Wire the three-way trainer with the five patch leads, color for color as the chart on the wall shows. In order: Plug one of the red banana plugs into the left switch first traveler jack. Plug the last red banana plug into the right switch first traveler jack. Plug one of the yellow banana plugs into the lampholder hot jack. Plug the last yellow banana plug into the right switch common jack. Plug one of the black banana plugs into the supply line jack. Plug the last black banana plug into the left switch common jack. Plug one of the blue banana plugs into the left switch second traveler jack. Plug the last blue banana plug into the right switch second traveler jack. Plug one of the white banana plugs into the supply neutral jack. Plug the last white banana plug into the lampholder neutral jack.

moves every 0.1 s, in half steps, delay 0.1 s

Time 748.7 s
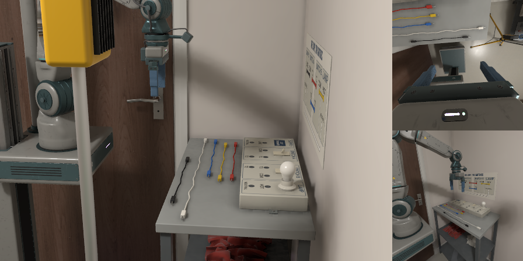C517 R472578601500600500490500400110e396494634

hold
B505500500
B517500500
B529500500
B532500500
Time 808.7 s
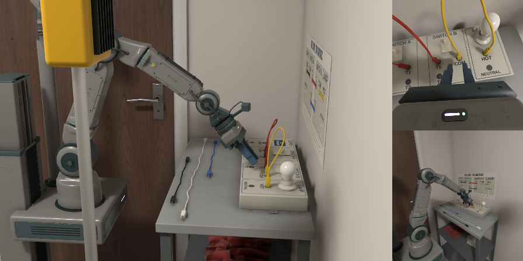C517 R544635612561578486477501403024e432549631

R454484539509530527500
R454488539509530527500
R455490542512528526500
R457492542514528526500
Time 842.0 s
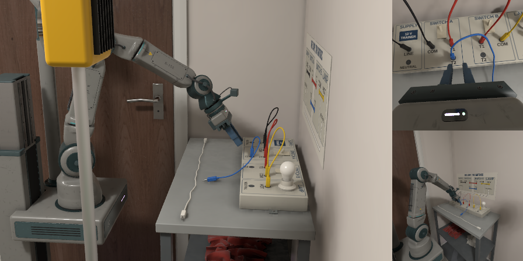C517 R534632647554584492487499401024e424547638

R459484454505502541500
R459490452506502539500
R464494451506502539500
R466502451506502539500
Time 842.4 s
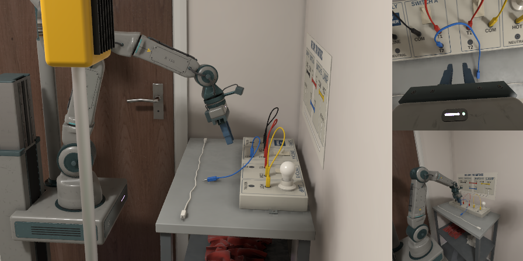C517 R527629639532595495486500401024e424547636

R469506454506502539500
R470514459506502539500
R473518462506502539500
R476528465506502539500
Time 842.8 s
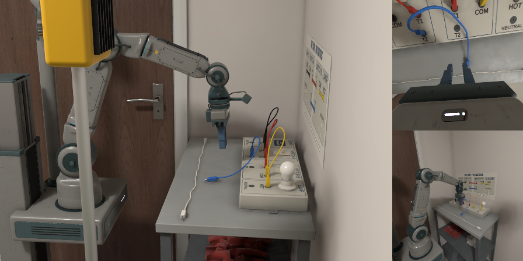C517 R520631631506600500485500401024e431549634

R479534469506502539500
R480542474506502539500
R484546477506502539500
R488544484504502532500
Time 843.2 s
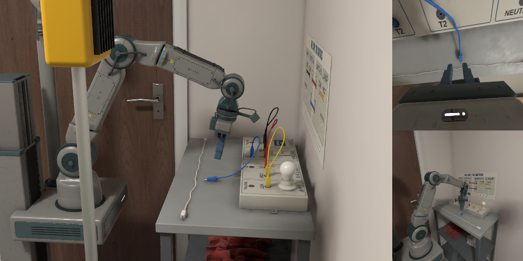C517 R516638625479598504484501401024e444554631

R492536490504500524500
R493520494503500513500
R497510495
R498502499499500502500
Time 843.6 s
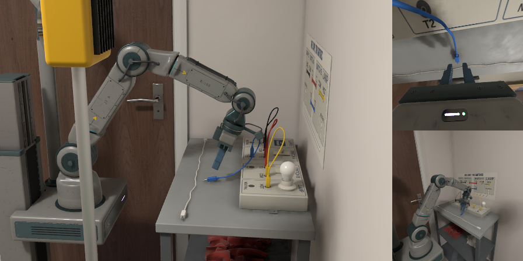C517 R515644622465593507483500401024e454560629

hold
hold
hold
R498512501501500504500
R493526504501502511497
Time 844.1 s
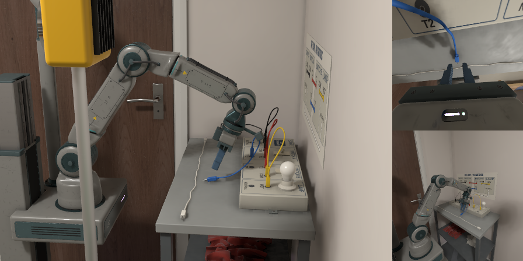C517 R514644623464593506483500401024e455560629

R488538505502502515500
R486542505504500516500
R487536503503500511500
R491528502
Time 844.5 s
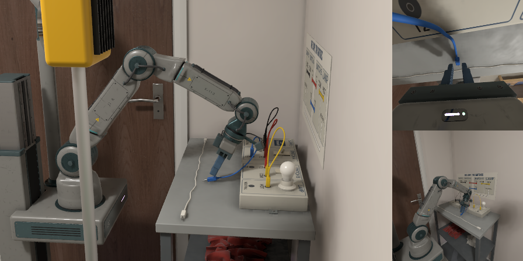C517 R512652624455589508483500402021e460564629

hold
hold
hold
R500500500500500500479
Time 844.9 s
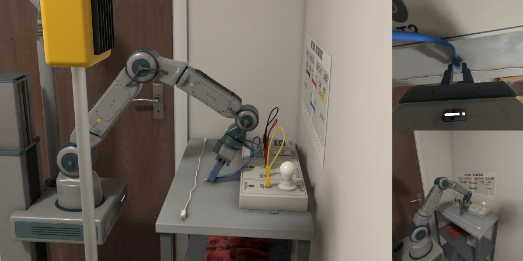C517 R511654624454588508482500402021e460564629

hold
hold
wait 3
R500484500497500489500
R498468499496498478500
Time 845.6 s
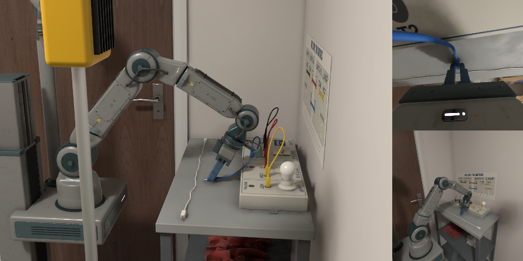C517 R511654624454588509482500402011e460564629

R498450501494498467500
R499444502494498463500
R505442504494498461500
R510444503494498461500
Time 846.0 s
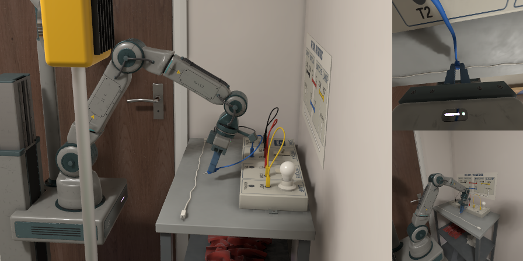C517 R511644624475597504484500401011e443554631

R516450502494498461500
R524454504494498461500
R532460505494498461500
R540466505494498461500
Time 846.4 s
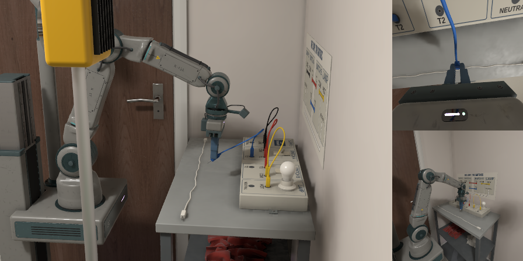C517 R515635625503600500485500401011e430549633

R546472506495498459500
R550478505495498459500
R553486504495498459500
R555492503495498459500
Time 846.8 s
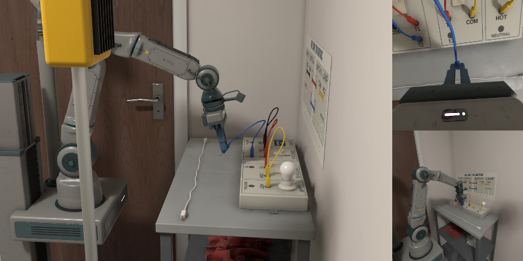C517 R523630626527596497486500401011e424547633

R555500505495498459500
R555508503495498459500
R556518501495498459500
R554524500494498461500
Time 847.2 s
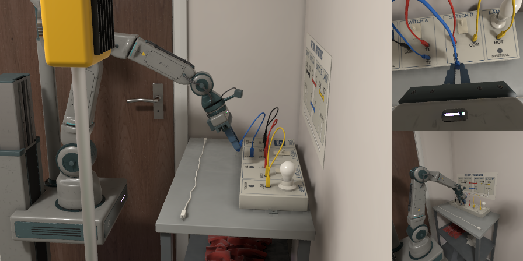C517 R534630626552585494488500401011e423547634

R543526501496498468500
R531526502498498477500
R517518498
R506510500499500496500
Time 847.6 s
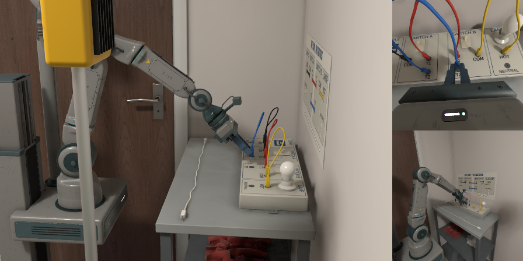C517 R544635627571570492489500401011e428548635

hold
hold
hold
hold
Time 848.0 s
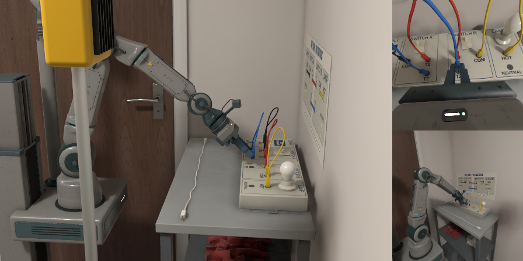C517 R544636626572569492489500401011e428548636

hold
R496506499499500496500
R494512500499500489500
R495516503
R498518501
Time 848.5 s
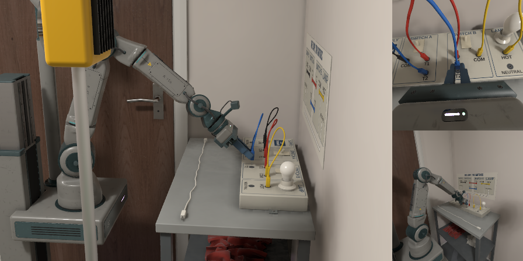C517 R543637627575566492489500401011e428548639

R501524496
R500530500
R498536499
R498540499
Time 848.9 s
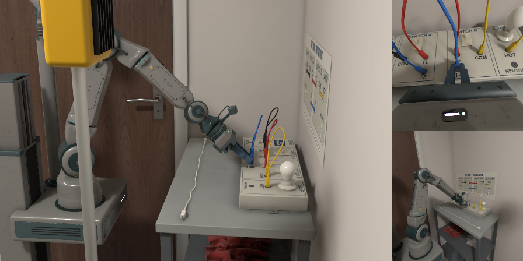C517 R543641627575565492489500401011e431549641

R500534500
R500528500498500506500
R500512500
R500502500
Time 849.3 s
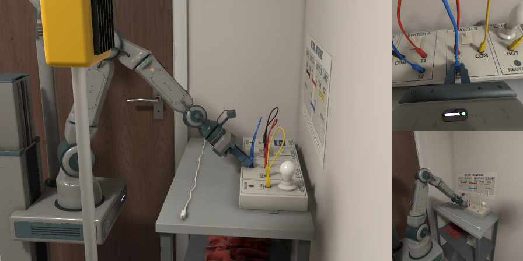C517 R543643627577564492489500401011e432550642

R500498500
hold
hold
R499498498500500500513
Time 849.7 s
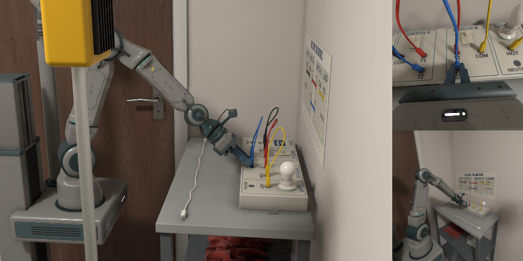C517 R543643627575566492489500401011e432549641

hold
hold
hold
R498498501
R487488503501502502500
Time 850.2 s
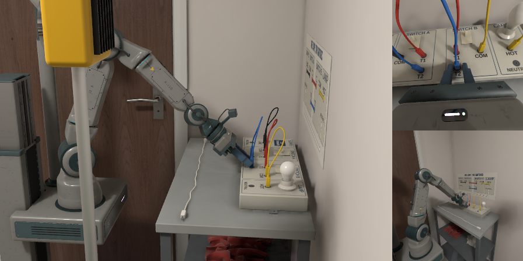C517 R543643626575566492489500401024e431549641

R476476506500506506500
R467466514501512511500
R466466524502514515500e456490515
R467468530504518518500
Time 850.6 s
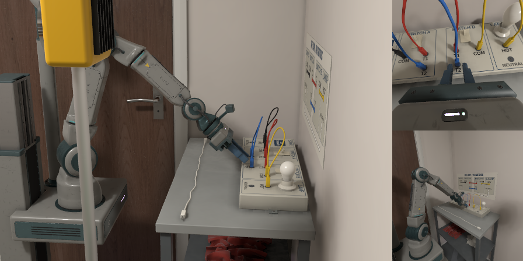C517 R538638628571570489484500401024e424547643

R467474537504522522500
R468480556505526526500
R472484563509528529500
R474488565511530528500
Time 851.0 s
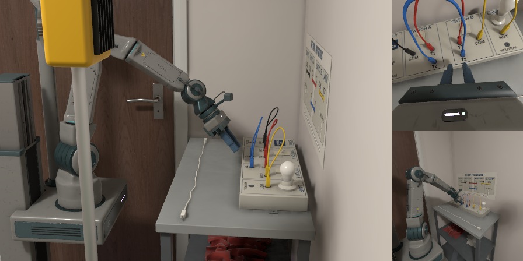C517 R531633637556580481469500405024e420547645

R476490566511530528500
R475492568514528526500
R477494568514528526500
R478496566516528525500
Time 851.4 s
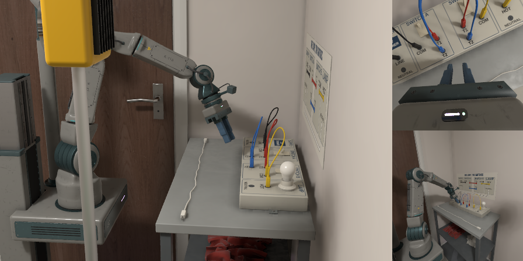C517 R526631651536591480450500413024e424549652

R481496569516528525500
R482496568518528524500
R482496568521528522500
R482498568521528520500
